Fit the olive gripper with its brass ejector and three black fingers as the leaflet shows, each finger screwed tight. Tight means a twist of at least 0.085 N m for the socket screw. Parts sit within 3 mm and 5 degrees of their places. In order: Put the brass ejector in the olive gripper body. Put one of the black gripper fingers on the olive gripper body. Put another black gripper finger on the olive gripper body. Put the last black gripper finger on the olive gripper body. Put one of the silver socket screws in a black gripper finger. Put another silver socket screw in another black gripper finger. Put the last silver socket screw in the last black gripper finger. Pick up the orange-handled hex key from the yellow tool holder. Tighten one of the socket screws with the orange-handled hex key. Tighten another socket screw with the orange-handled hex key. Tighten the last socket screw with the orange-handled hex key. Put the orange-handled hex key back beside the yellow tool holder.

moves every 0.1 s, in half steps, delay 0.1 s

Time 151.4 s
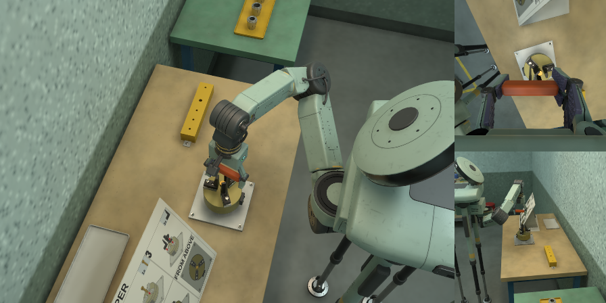C558 R503778408499600498410500544078e559755469

R500500500500394500500e506492499
R500500500500396500500e496502500
R500500500500394500500e494504501
R500500500500394500500e497498499
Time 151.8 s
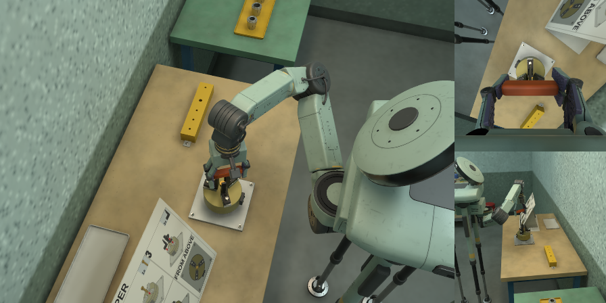C558 R503779408501600498409500459078e559755469

R500500500500394500500e497498499
R500500500500394500500e496500500
R500500500500396500500e499496498
R500500500500396500500e501494497
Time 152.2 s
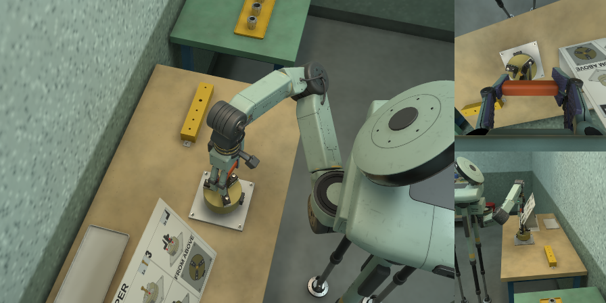C558 R503779408502600499464500407078e558754469

R500500500500394500500e497500499
R500498500500400500500e486512503
R500498500500436500500
R500500500
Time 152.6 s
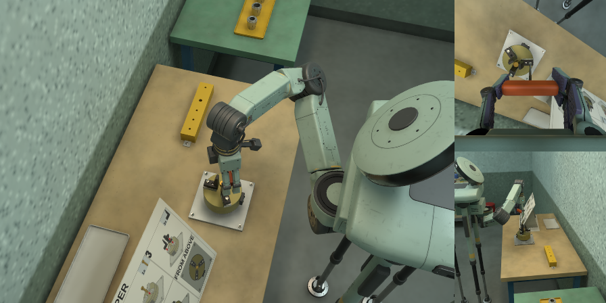C558 R503778408502600500527500404078e557755469

hold
R500500500500500500500
hold
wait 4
R500508500
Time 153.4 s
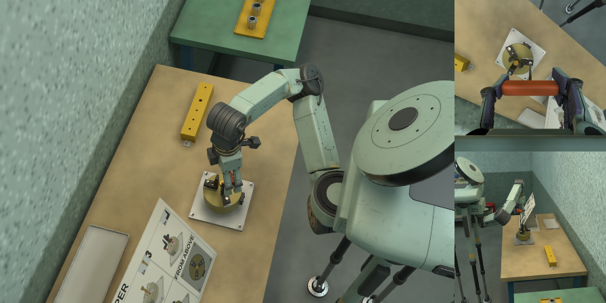C558 R503779408502600501531500405078e555756469

R500514500
R500516500e506504503
R500516500
R500510500
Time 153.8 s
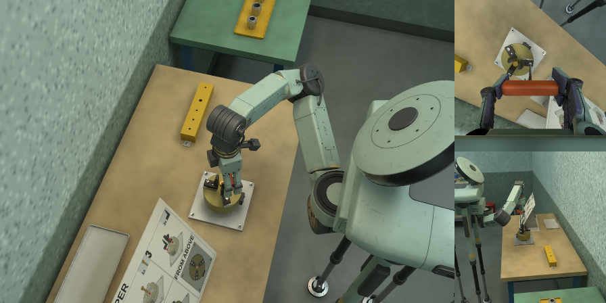C558 R503782408502600501531500405078e556758470

R500506500
R500506500
R500508500
R500506500
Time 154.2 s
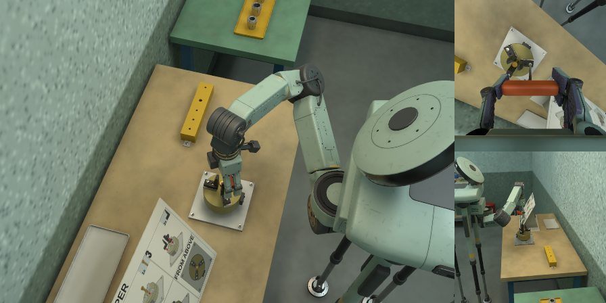C558 R503783408502600501531500405078e556758470

hold
hold
R500500500500542500500
R500500500500586500500e554446486
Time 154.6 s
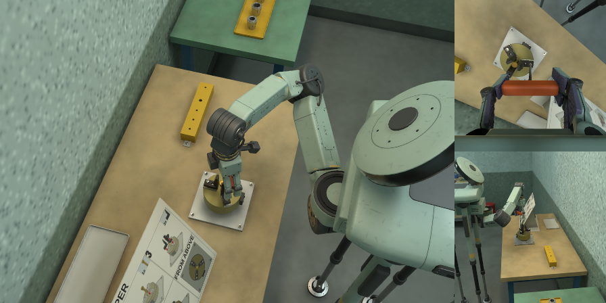C558 R503784408502600501528500404078e556759470

R502500499500604500500
R502500499501604502500e548452480
R500500500500602500500e521482493
R500500500499604498500e510494497
